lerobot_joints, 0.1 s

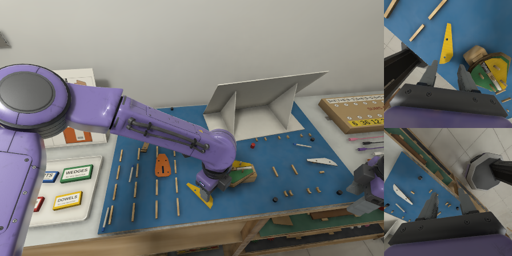R joints 144 103 47 128 40 131 96, 359 -400 146, 0 0 -100, -91 42 0, 49. L joints 119 6 59 104 -46 -69 -28, 396 -38 76, 1 0 -100, 76 -65 1, 49. Torso joints 725. Base. Camera 130 5 622, 69 4 -72, 6 -100 0
{"right_j1.pos": 143.7, "right_j2.pos": 102.6, "right_j3.pos": 46.9, "right_j4.pos": 128.0, "right_j5.pos": 40.4, "right_j6.pos": 130.9, "right_j7.pos": 96.5, "right_grip.pos": 52, "left_j1.pos": 118.7, "left_j2.pos": 5.7, "left_j3.pos": 58.7, "left_j4.pos": 104.0, "left_j5.pos": -46.4, "left_j6.pos": -68.9, "left_j7.pos": -28.3, "left_grip.pos": 52, "t1.pos": 725.3, "forward.pos": 0.0, "left.pos": 0.0, "turn_left.pos": 0.0}

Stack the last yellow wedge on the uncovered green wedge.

{"right_j1.pos": 143.6, "right_j2.pos": 102.7, "right_j3.pos": 46.9, "right_j4.pos": 128.1, "right_j5.pos": 40.3, "right_j6.pos": 131.0, "right_j7.pos": 96.5, "right_grip.pos": 52, "left_j1.pos": 117.5, "left_j2.pos": 5.8, "left_j3.pos": 58.3, "left_j4.pos": 104.8, "left_j5.pos": -47.8, "left_j6.pos": -68.2, "left_j7.pos": -30.3, "left_grip.pos": 52, "t1.pos": 725.4, "forward.pos": 0.0, "left.pos": 0.0, "turn_left.pos": 0.0}
